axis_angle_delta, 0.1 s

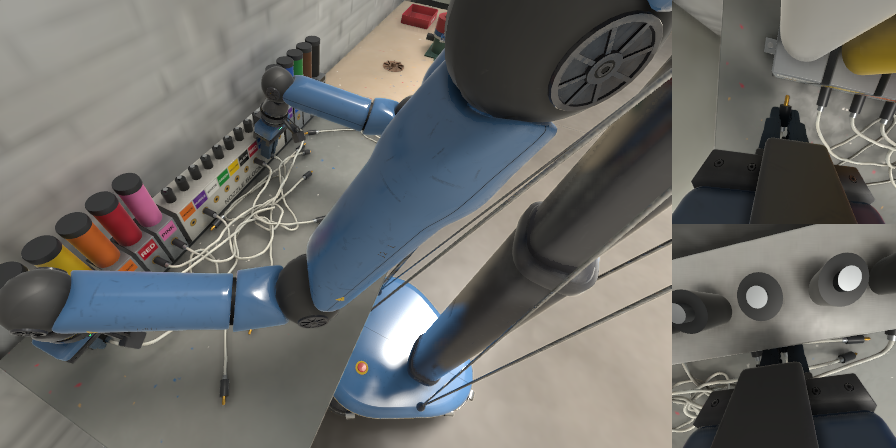R 577 -84 910, 26 1 -97, 3 -100 0, 14. L 518 489 928, 27 1 -96, 6 -100 0, 14. Base. Camera 98 460 1507, 25 -55 -80, -88 -47 5

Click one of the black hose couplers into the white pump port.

right position: -0.6 0.1 0.1; rotation: 0.18 0.97 0.17 0.7; gripper: 0.0
left position: 0.7 0.1 -1.8; rotation: 0.18 -0.32 -0.93 1.5; gripper: 0.0
base: 0.0 0.0 0.0
